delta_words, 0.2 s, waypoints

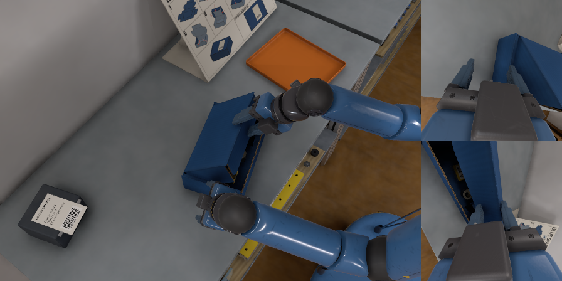R 53 859 584, -61 76 22, -71 -65 26, 41. L -45 946 416, -30 82 48, 33 -39 86, 76. Base. Camera 1818, -3 85 53, 100 4 0

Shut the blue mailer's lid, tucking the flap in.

R right 9 down 25 near 3 tipaway 2 tipleft 6 close 10 L right 2 down 17 near 1 tipnear 3 close 1 B500500500
